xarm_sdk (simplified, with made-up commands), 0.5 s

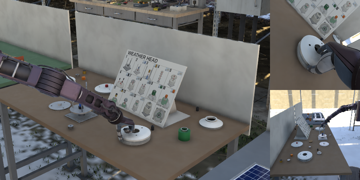R 596 -291 29, 5 1 -100, 95 31 5, 23, tips 15 22 105, 13 80 105, 5 36 62, -9 34 56, -18 33 50. Base. Camera 26 -1585 791, 40 84 -36, 90 -44 -1
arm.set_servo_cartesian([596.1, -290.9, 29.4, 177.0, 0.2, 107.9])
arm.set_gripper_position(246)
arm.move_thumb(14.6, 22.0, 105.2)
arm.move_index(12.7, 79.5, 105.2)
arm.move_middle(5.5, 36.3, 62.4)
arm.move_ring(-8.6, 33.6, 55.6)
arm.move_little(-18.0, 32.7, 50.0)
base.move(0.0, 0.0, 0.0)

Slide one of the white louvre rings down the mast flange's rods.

arm.set_gripper_position(47)
arm.move_thumb(13.4, 40.1, 101.4)
arm.move_index(12.8, 78.7, 105.3)
arm.move_middle(5.5, 36.4, 61.9)
arm.move_ring(-8.6, 33.3, 55.6)
arm.move_little(-17.8, 32.7, 50.1)
base.move(0.0, 0.1, 0.0)
